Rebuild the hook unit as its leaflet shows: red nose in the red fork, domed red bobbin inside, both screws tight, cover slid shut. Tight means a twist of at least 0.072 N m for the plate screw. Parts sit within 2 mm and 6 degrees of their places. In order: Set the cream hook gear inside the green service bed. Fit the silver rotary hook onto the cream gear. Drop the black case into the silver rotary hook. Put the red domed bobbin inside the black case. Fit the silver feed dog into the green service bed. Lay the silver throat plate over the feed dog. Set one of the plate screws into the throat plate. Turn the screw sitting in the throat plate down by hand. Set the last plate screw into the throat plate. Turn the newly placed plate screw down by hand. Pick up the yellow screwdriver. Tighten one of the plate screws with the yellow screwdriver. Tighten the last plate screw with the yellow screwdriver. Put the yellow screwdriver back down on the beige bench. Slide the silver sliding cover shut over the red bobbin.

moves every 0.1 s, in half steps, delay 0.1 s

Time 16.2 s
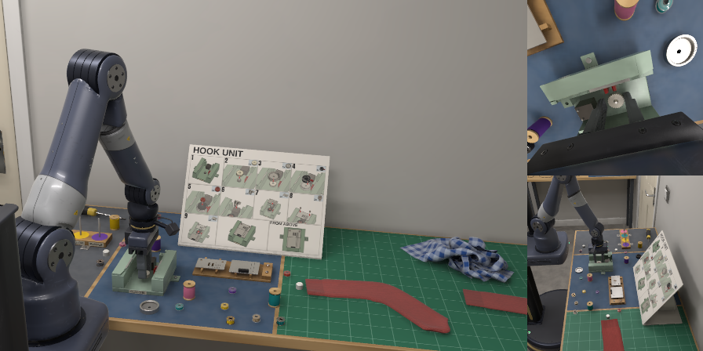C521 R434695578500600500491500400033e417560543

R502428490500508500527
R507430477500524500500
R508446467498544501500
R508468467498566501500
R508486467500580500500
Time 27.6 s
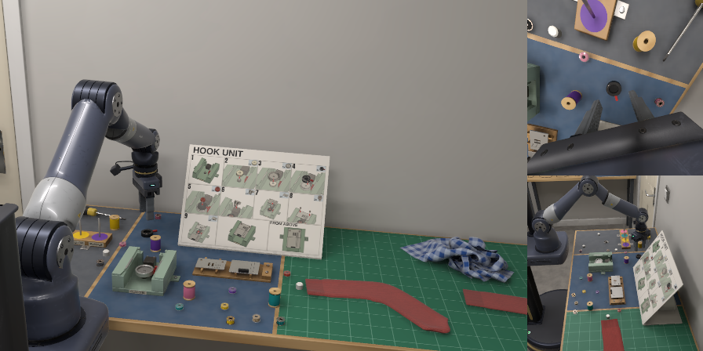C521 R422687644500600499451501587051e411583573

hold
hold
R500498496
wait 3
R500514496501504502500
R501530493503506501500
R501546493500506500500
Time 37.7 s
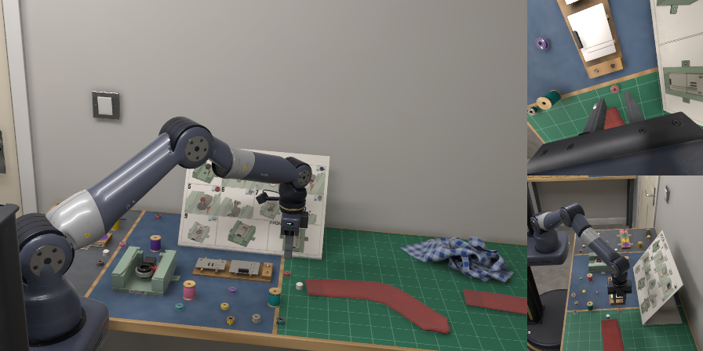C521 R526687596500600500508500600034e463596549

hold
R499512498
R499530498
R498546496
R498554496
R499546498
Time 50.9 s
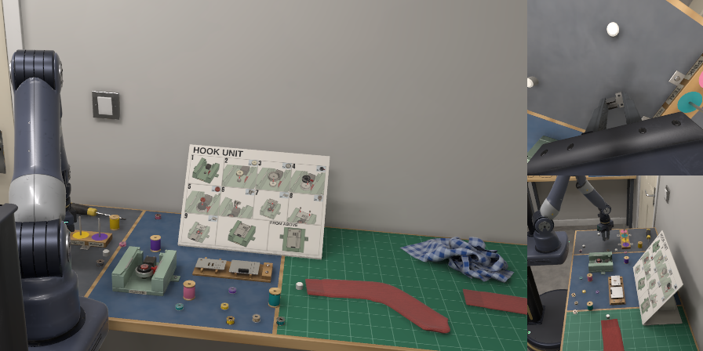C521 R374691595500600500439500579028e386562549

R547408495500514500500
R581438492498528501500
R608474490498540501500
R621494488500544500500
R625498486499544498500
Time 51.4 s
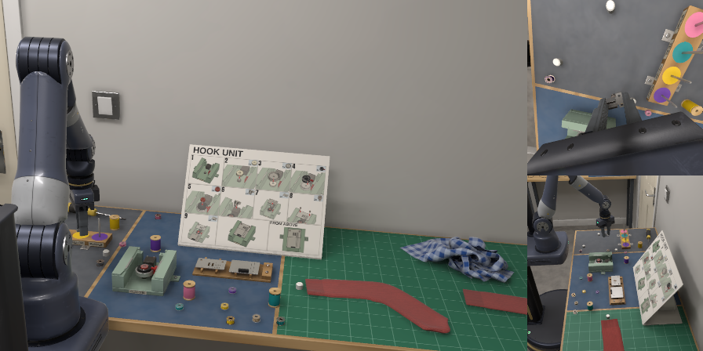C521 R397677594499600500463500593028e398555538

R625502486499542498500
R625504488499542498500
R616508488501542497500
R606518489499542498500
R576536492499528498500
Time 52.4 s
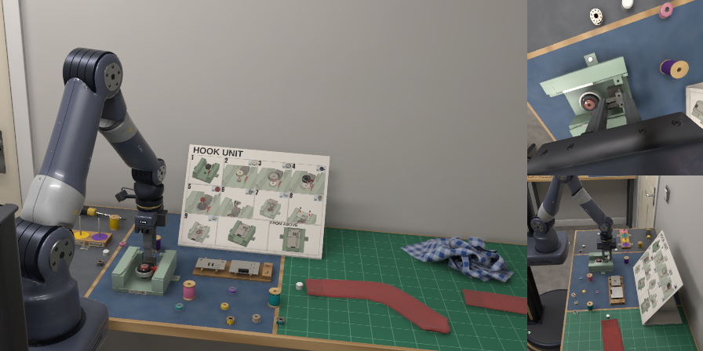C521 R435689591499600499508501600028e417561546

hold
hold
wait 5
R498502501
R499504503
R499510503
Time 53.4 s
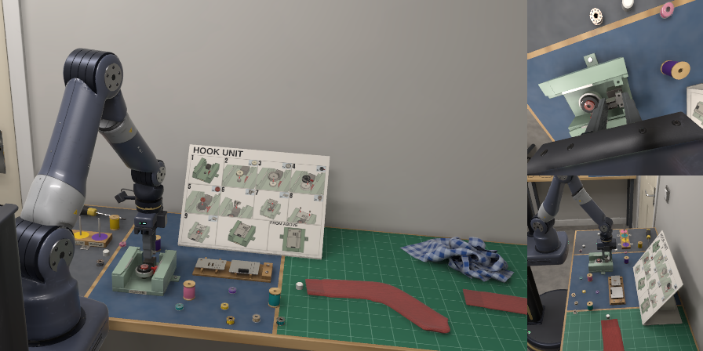C521 R434690591499600499508501600028e417562547

R500514500
R499514498
R499512498
hold
hold
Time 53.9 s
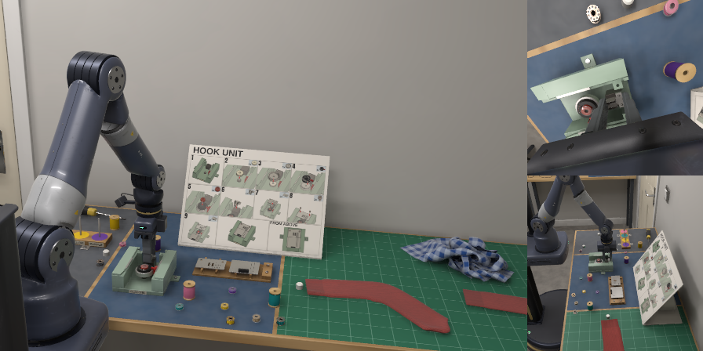C521 R434693591500600499508501600028e418563549

hold
R500502500500500500510
R500502500500500500507
hold
R501498497
R501492497
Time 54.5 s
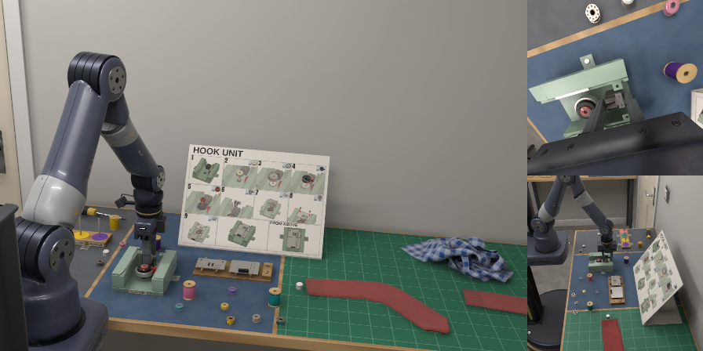C521 R434694591500600499508501600035e418564549

R501480497
R502462499502500499500
R507442501
R529438504500500500524
R562444510
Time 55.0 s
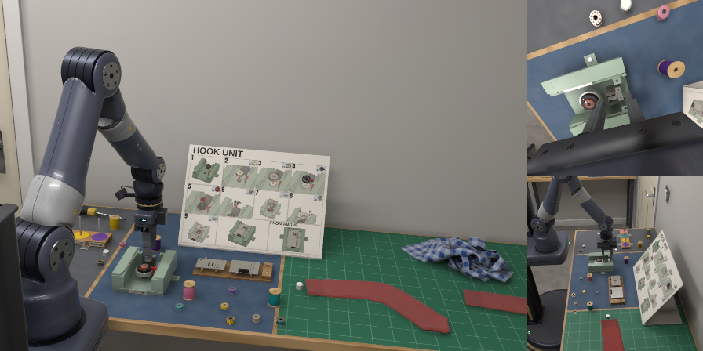C521 R436684592500600500508500600036e416559542

R589462515
R606484517
R608498517
R608500517
R594510515
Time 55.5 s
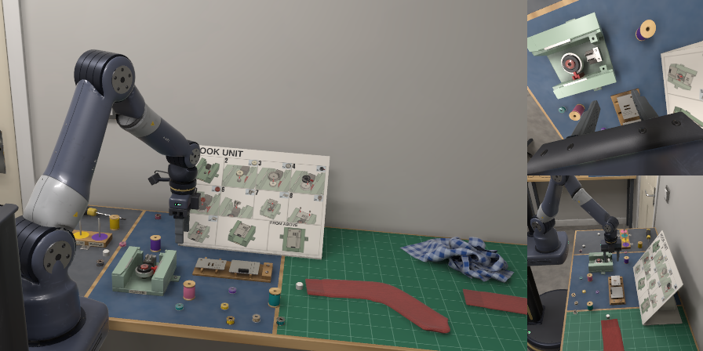C521 R461677596499600500508500600059e428564544

R570528511
R541536507
R517532503
R504520500
R499510498
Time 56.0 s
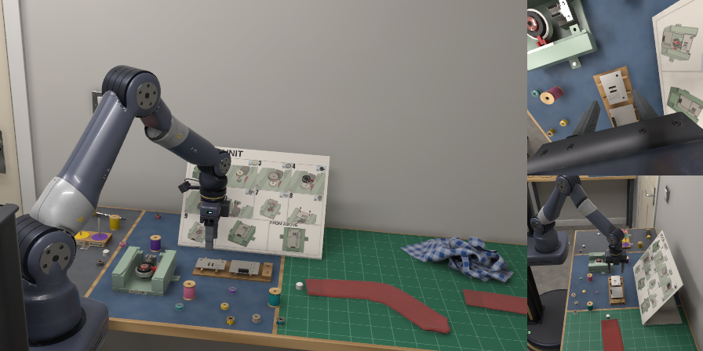C521 R475685599499600500508500600059e436571549

hold
hold
hold
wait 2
R499514498
R499530498
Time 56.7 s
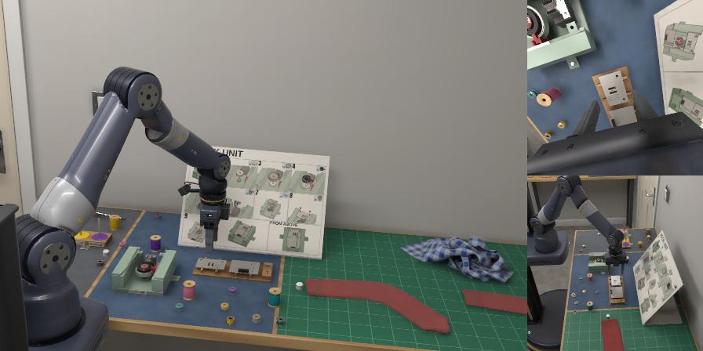C521 R474686599500600500508500600059e436571549

R501546497
R501552497
R499546498
R499532498499500498480
R499516498
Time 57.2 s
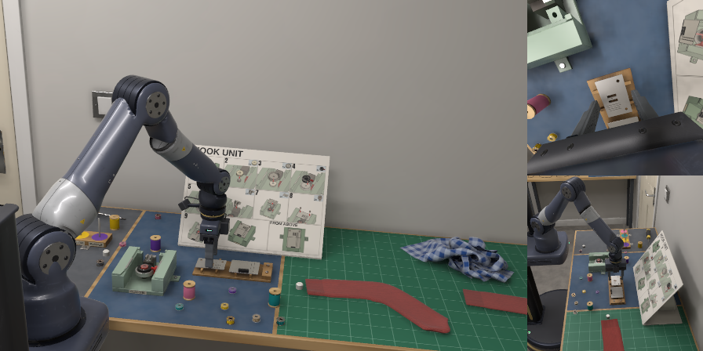C521 R475698599500600500508500600059e440577554

R499504498502500499500
hold
hold
hold
R499484498
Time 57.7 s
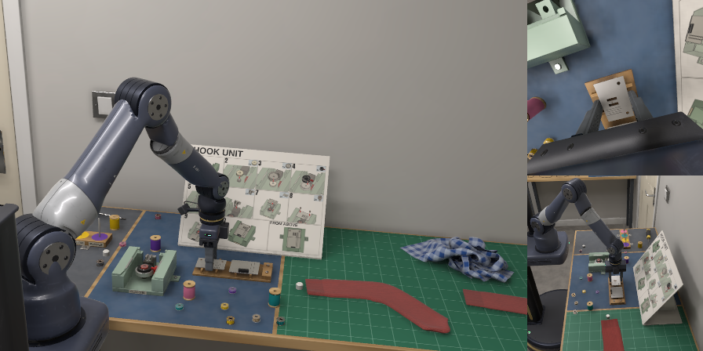C521 R475699599500600500508500600049e440577554

R499466498
R499442498
R493424499
R465416492
R431424487
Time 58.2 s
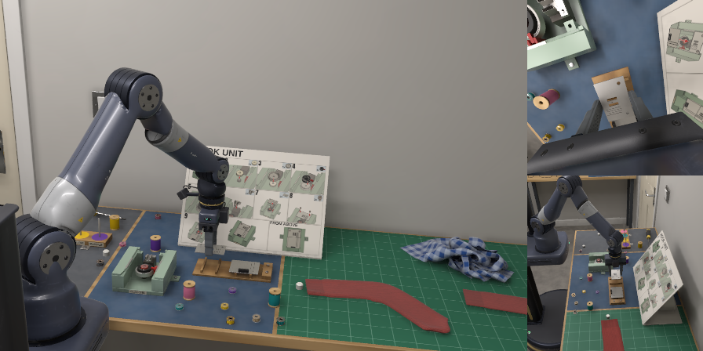C521 R473686598500600500508500600049e436571549

R403452483
R386482480
R383500479
R388506479
R412524483
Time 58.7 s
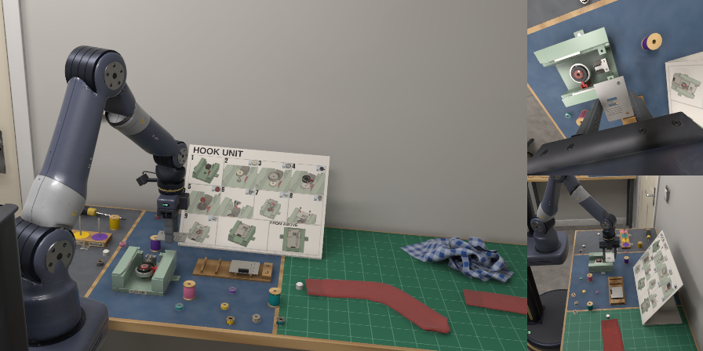C521 R443678592501600500508500600049e417558540

R441544489
R471546494
R490534498
R499518498
hold
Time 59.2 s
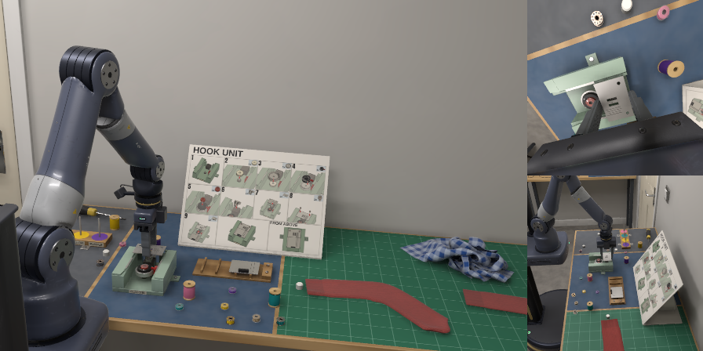C521 R434687591500600500508500600049e416560544

hold
R500498500
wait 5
R501500497
R501504497
R501510497
R499514498
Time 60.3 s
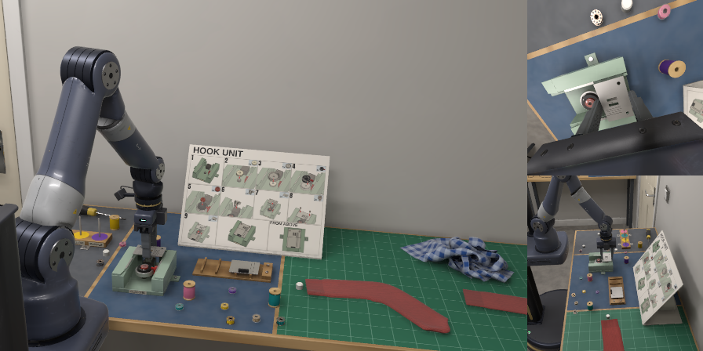C521 R435688591500600500508500600049e416561545

R499514498
R500512500
hold
R500502500
hold
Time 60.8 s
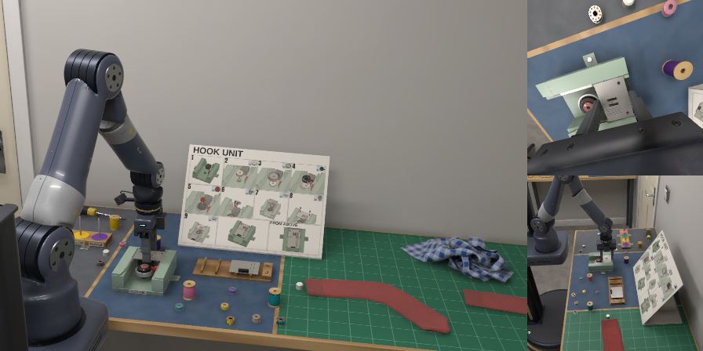C521 R434691591500600500508500600049e417562547

hold
R502502499500500500510
R502502499500500500506
hold
R499500498
R499490498
R499476498
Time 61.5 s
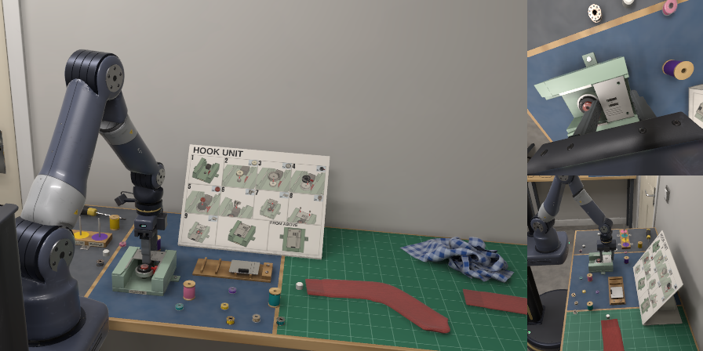C521 R435691591500600499508501600055e417562547

R508458498500498500464
R524438499500492500500
R552440497500472500500
R585462497500440500500
R610484498498420501500
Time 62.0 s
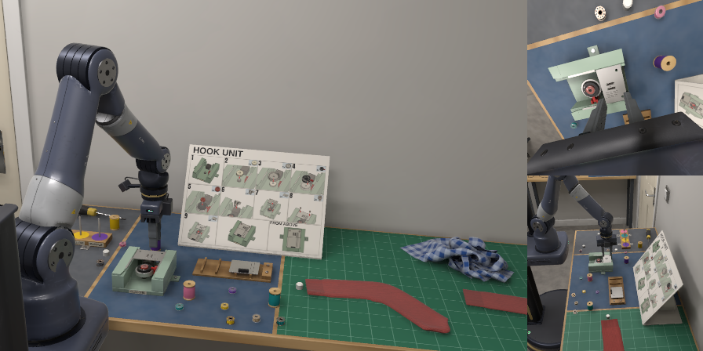C521 R440679591501600500498500600029e416558539

R622496499498414501500
R628500498500414500500
R627500496499414498500
R627500496499412498500
R625500497499414498500
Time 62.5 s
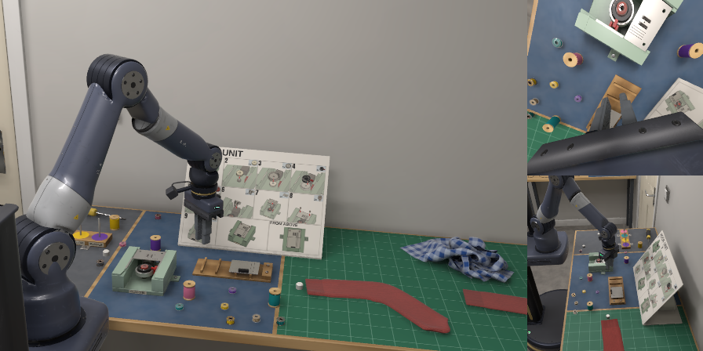C521 R476677591499600500423500564019e435566542

R628500498499414498500
R623500498499416498500
R608510499500424500500
R581526498500442500500
R551534500499464498500
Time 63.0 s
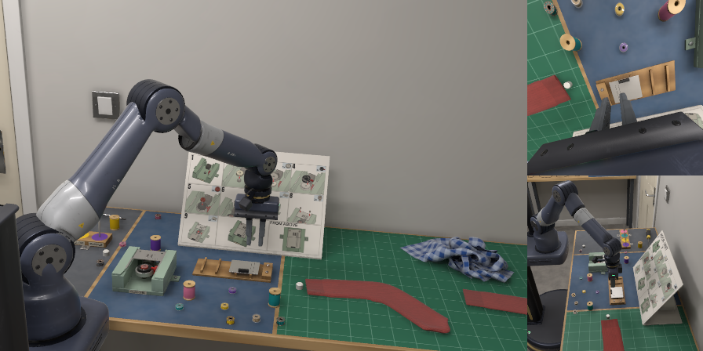C521 R508679591499600500400499494019e453580545

R521534498501484497500
R504524500
R499512498
hold
R497498499500500500500
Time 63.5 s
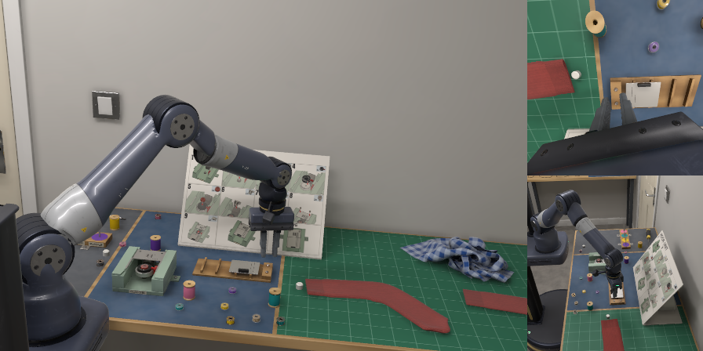C521 R513686591500600500402500483019e456584546

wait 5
R497498499
hold
hold
hold
R496512497
R496528497
R497544499499500498500
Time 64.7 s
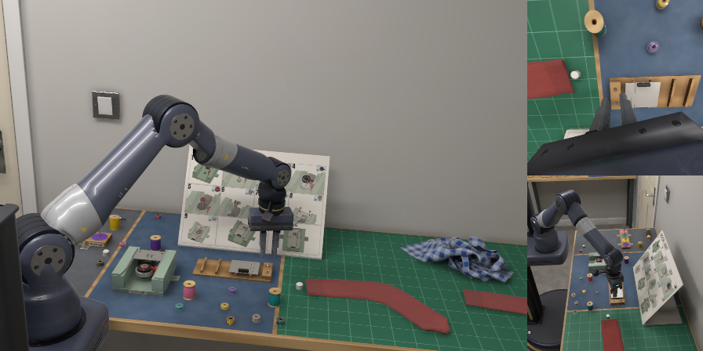C521 R512688591499600500402499483019e456585547

R497550499
R497544499
R499528498500500500481
R499512498
R499502498
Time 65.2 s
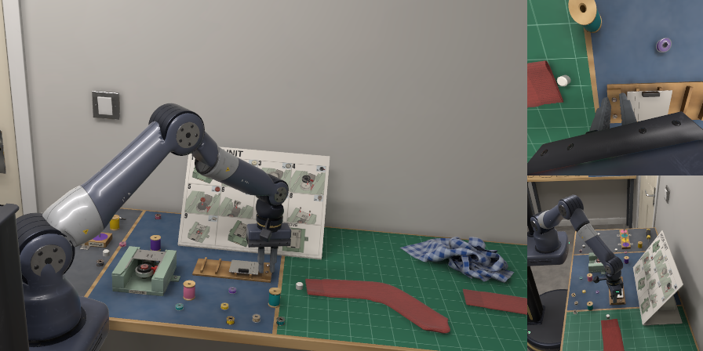C521 R512698591500600499402500483010e459590549

hold
hold
hold
R497486499
R497468499
R497442499
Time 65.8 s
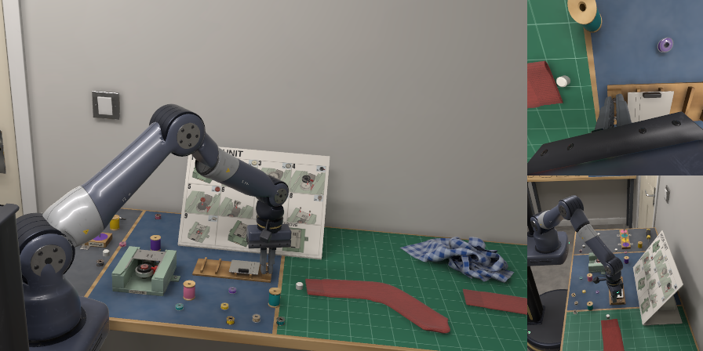C521 R512697591500600499402500483007e458588548

R496424500500496500500
R476422501500482500500
R453430500500464500500
R432454502500440500500
R418480504498422501500
